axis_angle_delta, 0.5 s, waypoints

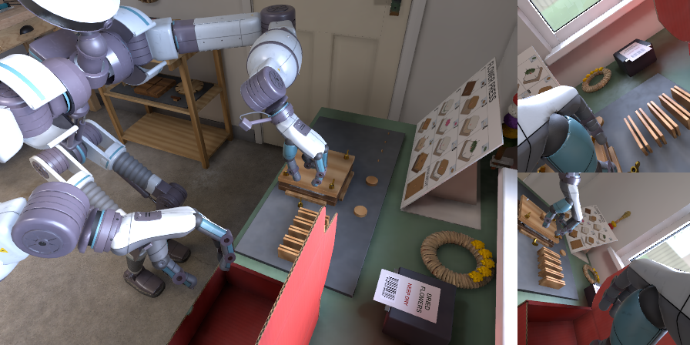R 740 -364 209, 47 0 -88, 58 76 31, 46, tips 22 25 153, 30 92 154, 6 91 154. L 782 19 108, 4 -2 -100, -100 2 -4, 15, tips 21 -33 153, 23 -83 154, 9 -54 90. Base. Camera 1015 -611 740, -38 64 -67, 89 45 -7

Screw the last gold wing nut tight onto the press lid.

right position: 0.0 0.0 0.0; gripper: 4.6; thumb: 0.0 0.0 0.0; index: 0.0 0.1 0.0; middle: 0.0 0.0 0.0
left position: -3.0 -2.1 -3.4; rotation: 0.09 0.08 0.99 12.0; gripper: 1.6; thumb: 0.0 -0.1 0.0; index: 0.0 0.1 0.0; middle: 0.0 -0.1 0.4
base: 0.0 0.0 0.0
